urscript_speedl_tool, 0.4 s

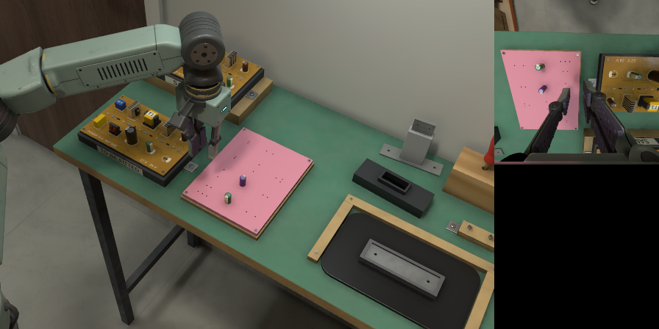R -50 776 728, 0 100 1, -85 0 52, 22. Camera 1728, 3 75 66, 100 -4 0

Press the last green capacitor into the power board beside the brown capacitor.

speedl(in_tool([0.078, -0.160, 0.038, -0.01, 0.00, 0.03]), a=5)
rq_move(208)
